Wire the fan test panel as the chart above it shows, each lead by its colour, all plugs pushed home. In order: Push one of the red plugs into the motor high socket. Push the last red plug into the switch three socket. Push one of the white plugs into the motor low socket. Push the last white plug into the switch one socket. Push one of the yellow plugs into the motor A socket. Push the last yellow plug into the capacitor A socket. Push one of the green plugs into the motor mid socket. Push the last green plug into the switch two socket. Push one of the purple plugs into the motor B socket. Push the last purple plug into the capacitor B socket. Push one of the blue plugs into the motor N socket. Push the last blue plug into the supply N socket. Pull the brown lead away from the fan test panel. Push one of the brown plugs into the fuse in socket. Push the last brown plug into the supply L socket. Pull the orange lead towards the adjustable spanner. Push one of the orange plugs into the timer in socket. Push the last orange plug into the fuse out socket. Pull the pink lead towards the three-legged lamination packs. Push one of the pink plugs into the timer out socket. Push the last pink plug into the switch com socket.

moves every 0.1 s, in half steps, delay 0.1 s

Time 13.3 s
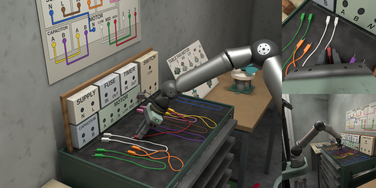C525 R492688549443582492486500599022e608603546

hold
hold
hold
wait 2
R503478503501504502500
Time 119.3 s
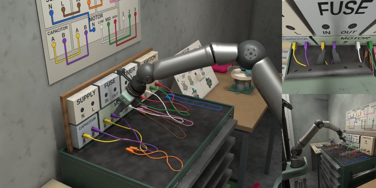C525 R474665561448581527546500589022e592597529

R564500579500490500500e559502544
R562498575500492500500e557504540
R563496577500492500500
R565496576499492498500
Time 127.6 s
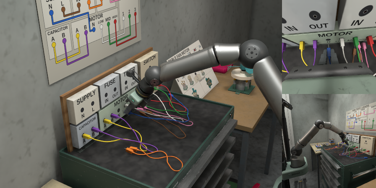C525 R481674574451581531553500585012e594599533

hold
hold
hold
R494498505500502500500
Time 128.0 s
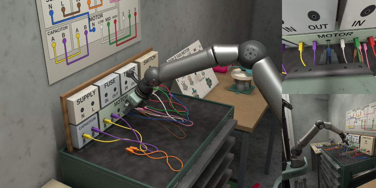C525 R481674574451581531553500585012e593600534

R486498508
R483500510e490518516
R483500512e490518516
R482502515499500503500
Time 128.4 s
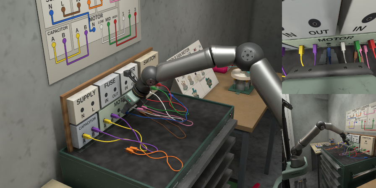C525 R478674576451581531554500584012e591602535

R478500514502500504500
R475500518
R473500519504500505500
R478500514
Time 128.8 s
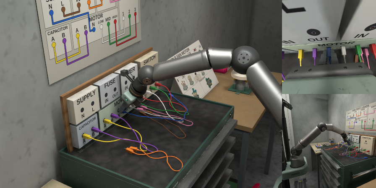C525 R475674578451582531554500584012e588605537

R480500514
hold
hold
R490500507502500504500
R501500502501500502510
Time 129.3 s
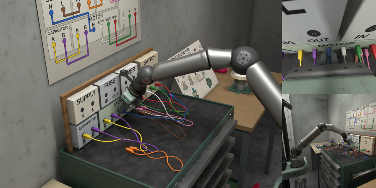C525 R475674578451581531554500584012e588606537

R502500499
hold
hold
R502496499
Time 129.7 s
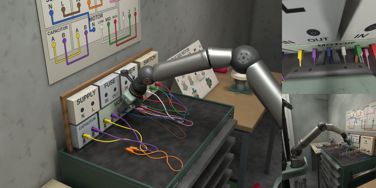C525 R475674578451581532554500584022e589605537

R512480497
R523464496
R545458517500506500500
R567466542499512498500
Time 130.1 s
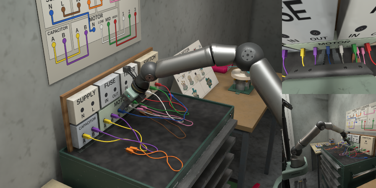C525 R479669578451581532554500584022e591602536

R576478562497514499500
R579488572498516501500e550486513
R578494577500516500500e548490514
R580494576499516498500
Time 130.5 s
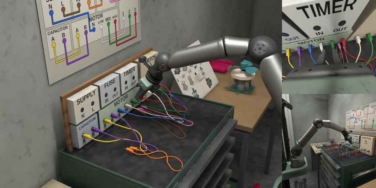C525 R496664592455581537563500577022e602597536

R578494577499516498500
R578494577500516500500
R578494577500516500500
R578494575499516498500
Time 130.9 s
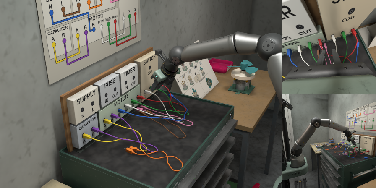C525 R514663609460582542573500569022e611595538

R573496570499516498500e529504515
R566496563500514500500e527506516
R551496549500510500500e520506511
R533496534500508500500e512504508
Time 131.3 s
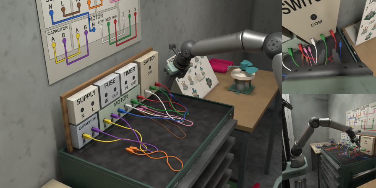C525 R529662624465582545580500560022e618596541

R517498519
hold
R500500500
hold
hold
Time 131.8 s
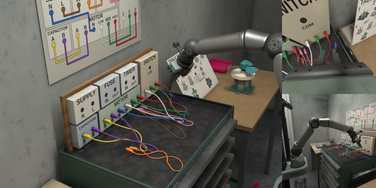C525 R533662627466582546581500558022e620596542

R510508507502502499500
R522514514502506499500
R530520524500508500500
R534522526500508500500
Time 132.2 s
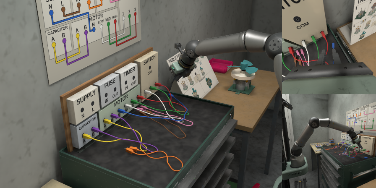C525 R536664630468582548583500556022e620596542

R530522522500506500500
R524516513500504500500
R513508509
R504502505
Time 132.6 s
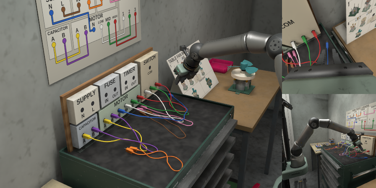C525 R542668634470582549585500552022e622597544

hold
hold
R486508504500502500500
R475518507500504500500
R471534513
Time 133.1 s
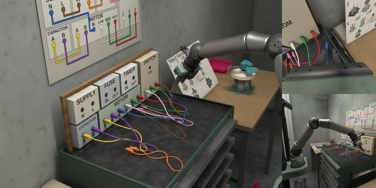C525 R541668635470582549585500552022e621598544

R476544520500502500500
R481552522
R487550519
R491542515
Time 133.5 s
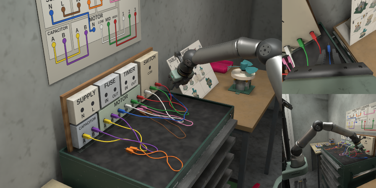C525 R535678639471582549586500551022e615604549

R492530512
R496516506
hold
R500500500
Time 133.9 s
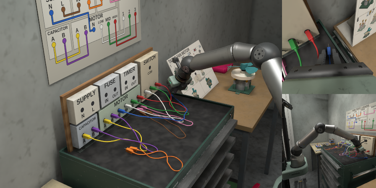C525 R534685641471582549586500550022e612608552

hold
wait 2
R499508503e503508507
R497514503
R498518505
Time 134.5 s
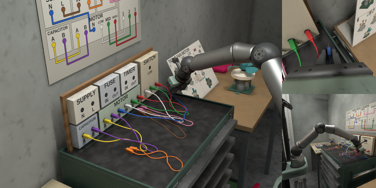C525 R534685641471582550586500551022e613608553

R497514503
R499510503
R499504503
hold
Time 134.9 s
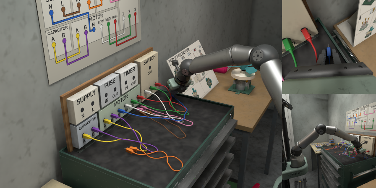C525 R533689642471582550586500551022e612610554

hold
R500500500500500500478
hold
hold
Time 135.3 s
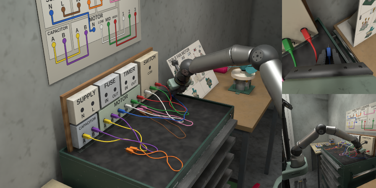C525 R533689642471582550586500551017e612610554

hold
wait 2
R503478497
R503454492
R505426487
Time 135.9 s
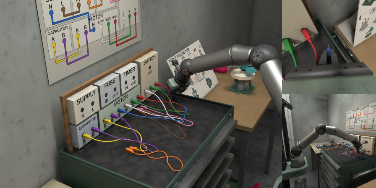C525 R533687642471582550586500551012e612609554

R500412480
R483422457500496500500
R461446434500492500500
R447468421500490500500e491472467
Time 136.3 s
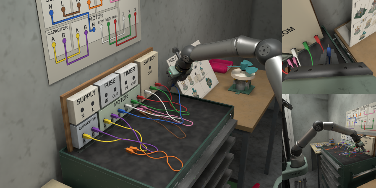C525 R532670636470582549586500552012e614602547

R442480414500490500500e489476470
R442486414500490500500
R441484413500490500500
R439484413498490501500
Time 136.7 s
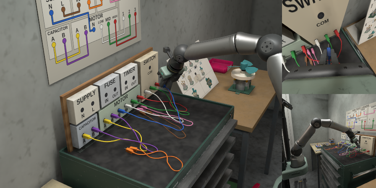C525 R520664618467582547581500558012e611596540

R440486415498488501500
R442486414500488500500
R441484413500490500500e480492474
R439484413500490500500e477494478
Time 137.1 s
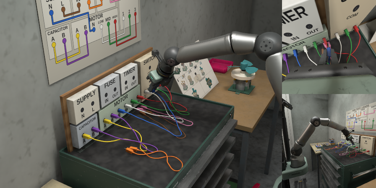C525 R506661599463582544576500565012e606592532

R441486413500490500500e474496477
R441484413500490500500
R441484413500490500500
R440484415500488500500
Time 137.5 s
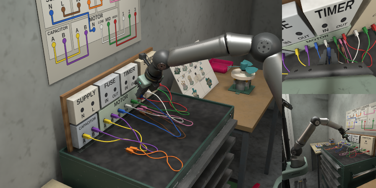C525 R493657579460582541571500570012e601591527

R442484414500488500500
R441486413500490500500
R441486413501490502500e464510483
R440484415501490502500
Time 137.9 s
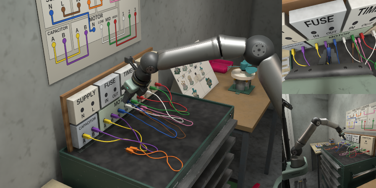C525 R479654559456582538565500576012e593592521

R442484414498490501500
R441486413500490500500
R442486414500490500500
R443486423500490500500
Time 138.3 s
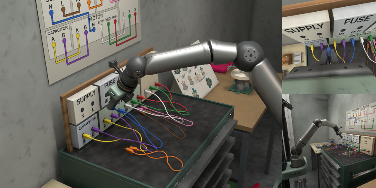C525 R466650540453581534559500581012e584595517

R447486436501492502500
R455492468501494502500
R463498497e466532502
R479500507
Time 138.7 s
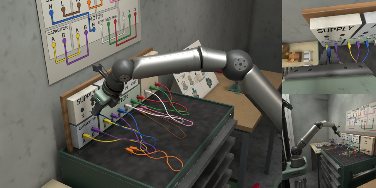C525 R454648527451581532554500584012e574601512

R493498503
R500498500
hold
hold
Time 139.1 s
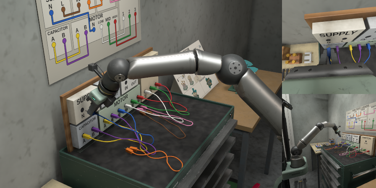C525 R451648528451581531554500584012e571604512

hold
R492500506
R485500511
R482502513
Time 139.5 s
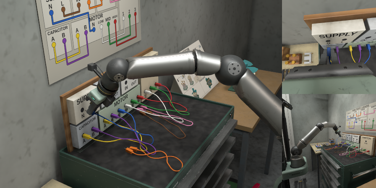C525 R450648529451581531554500584012e570604512

R483500512
R480500514
R478500514502500504500
R476500515
